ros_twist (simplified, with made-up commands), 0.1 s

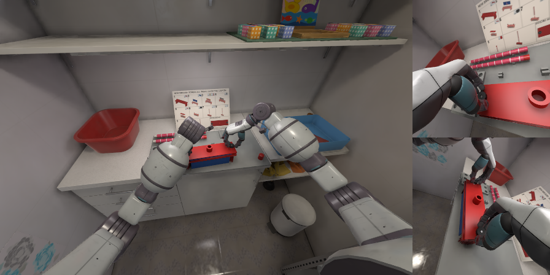R 647 -237 995, 0 0 -100, 38 93 0, 24, tips 22 37 153, 30 81 155, 6 80 155. L 638 31 997, 0 0 -100, -85 -52 0, 29, tips 22 -31 153, 30 -81 154, 6 -80 154. Base. Head -8 42. Camera 116 -11 1551, 74 -10 -67, -14 -99 0

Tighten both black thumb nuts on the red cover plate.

right_twist: {linear: {x: 0.001, y: 0.010, z: -0.004}, angular: {x: 0.00, y: 0.00, z: 0.00}}
right_gripper: {position: 0.021}
right_thumb: {thumb_x: 0.000, thumb_y: 0.015, thumb_z: 0.000}
right_index: {index_x: 0.000, index_y: 0.000, index_z: 0.000}
right_middle: {middle_x: 0.000, middle_y: 0.000, middle_z: 0.000}
left_twist: {linear: {x: -0.013, y: 0.008, z: -0.004}, angular: {x: 0.00, y: 0.00, z: 0.00}}
left_gripper: {position: 0.024}
left_thumb: {thumb_x: 0.000, thumb_y: 0.000, thumb_z: 0.000}
left_index: {index_x: 0.000, index_y: 0.014, index_z: 0.000}
left_middle: {middle_x: 0.000, middle_y: 0.017, middle_z: 0.000}
cmd_vel: {linear: {x: 0.000, y: 0.000}, angular: {z: 0.00}}
head: {pan: 0.00, tilt: 0.00}
